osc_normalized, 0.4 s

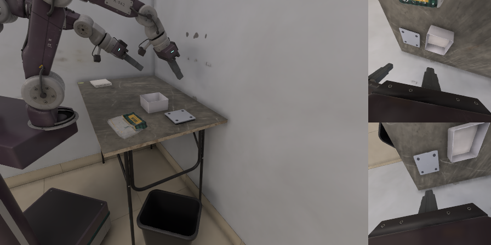R 386 -545 978, 40 -39 -83, 70 71 0, 0. L 425 -342 984, 52 -58 -63, 70 71 -8, 0. Camera -386 -733 1184, 86 17 -48, 23 -97 6

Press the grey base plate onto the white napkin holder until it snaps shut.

[0.000, 0.005, -0.227, 0.000, 0.000, 0.000, 1.00, -0.003, -0.001, -0.230, 0.000, 0.000, 0.000, 1.00]
